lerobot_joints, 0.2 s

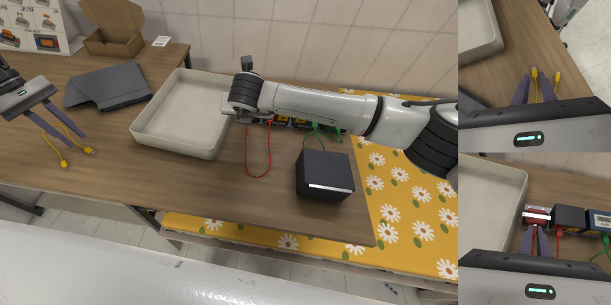R joints 78 4 -93 79 -138 76 81, 601 40 53, 61 0 -80, 2 -100 1, 12. L joints 64 64 -63 42 -77 105 -129, 415 525 47, -15 -49 -86, -96 29 0, 28. Torso joints 333. Base. Head 11 54. Camera 140 14 492, 57 11 -81, 19 -98 0
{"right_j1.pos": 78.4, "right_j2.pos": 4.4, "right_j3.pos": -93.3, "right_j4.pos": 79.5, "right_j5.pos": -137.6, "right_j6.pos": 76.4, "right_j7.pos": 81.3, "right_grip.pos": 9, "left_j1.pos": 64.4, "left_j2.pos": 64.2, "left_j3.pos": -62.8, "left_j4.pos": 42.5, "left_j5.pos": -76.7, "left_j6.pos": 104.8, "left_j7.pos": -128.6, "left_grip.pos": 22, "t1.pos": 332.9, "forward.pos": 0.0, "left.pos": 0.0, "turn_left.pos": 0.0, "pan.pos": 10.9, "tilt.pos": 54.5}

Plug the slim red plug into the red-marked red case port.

{"right_j1.pos": 78.4, "right_j2.pos": 3.9, "right_j3.pos": -93.1, "right_j4.pos": 76.9, "right_j5.pos": -137.7, "right_j6.pos": 74.8, "right_j7.pos": 80.0, "right_grip.pos": 0, "left_j1.pos": 64.6, "left_j2.pos": 63.9, "left_j3.pos": -62.8, "left_j4.pos": 41.9, "left_j5.pos": -76.9, "left_j6.pos": 104.9, "left_j7.pos": -128.9, "left_grip.pos": 22, "t1.pos": 332.8, "forward.pos": 0.0, "left.pos": 0.0, "turn_left.pos": 0.0, "pan.pos": 10.9, "tilt.pos": 54.5}
